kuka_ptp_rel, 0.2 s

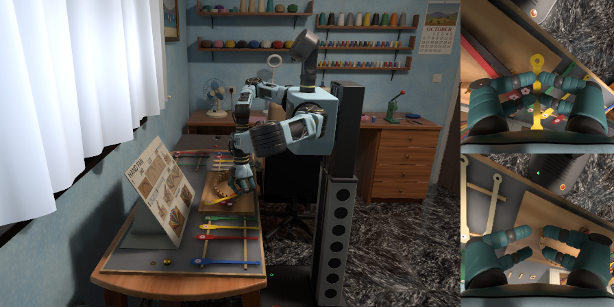R joints 101 55 -111 139 88 -72 -32, 305 -132 124, -4 10 -99, -42 90 11, 13, tips 19 -15 109, 19 15 109, -19 15 109, -19 -15 109. L joints 95 57 -114 136 79 -80 25, 308 192 81, -6 9 -99, -57 81 11, 1, tips 19 8 109, 19 -9 108, -19 -9 108, -19 9 109. Torso joints 684. Base. Camera 320 1376 662, 3 -95 -32, -100 -3 1

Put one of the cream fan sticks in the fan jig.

R: PTP_REL {A1 0.12, A2 10.24, A3 -2.76, A4 2.04, A5 -3.57, A6 -1.11, A7 0.44}
R: GRIP(13.5)
L: PTP_REL {A1 -1.09, A2 -10.92, A3 3.24, A4 -5.07, A5 4.00, A6 -0.67, A7 11.82}
L: GRIP(0.6)
SET_torso({t1 1.2})
